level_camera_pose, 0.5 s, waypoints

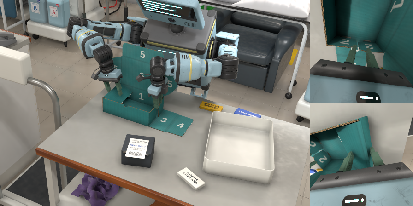R -145 1042 1667, 26 96 -5, -86 26 44, 50. L 62 1033 1573, 6 99 13, 43 -14 89, 29. Base. Camera 1114, 3 55 84, 100 -5 0
R464761667526596495414526544050 L516758643506599513543486589029 B500500500

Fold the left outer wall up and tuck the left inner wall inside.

R462770668512597521410501544027 L516762643506599513543486589031
